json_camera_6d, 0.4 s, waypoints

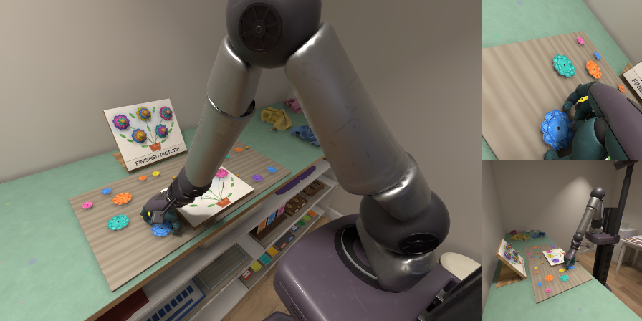R -227 192 622, -7 83 55, -93 -25 27, 41, tips 15 8 118, 15 86 119, 6 43 74, -10 40 66, -21 39 60. Base. Camera 542, 9 -83 -56
{"arm": {"position": [-0.227, 0.192, 0.622], "rotation": [-0.369, 0.492, -0.788, -0.927, -0.255, 0.274], "gripper": 0.041, "thumb": [0.015, 0.008, 0.118], "index": [0.015, 0.086, 0.119], "middle": [0.006, 0.043, 0.074], "ring": [-0.010, 0.040, 0.066], "little": [-0.021, 0.039, 0.060]}, "base": [0.000, 0.000, 0.000]}

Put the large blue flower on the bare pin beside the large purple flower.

{"arm": {"position": [-0.228, 0.201, 0.627], "rotation": [-0.368, 0.492, -0.789, -0.927, -0.257, 0.272], "gripper": 0.030, "thumb": [0.016, 0.016, 0.107], "index": [0.016, 0.077, 0.107], "middle": [0.006, 0.043, 0.073], "ring": [-0.010, 0.040, 0.065], "little": [-0.021, 0.039, 0.060]}, "base": [0.000, 0.001, 0.000]}
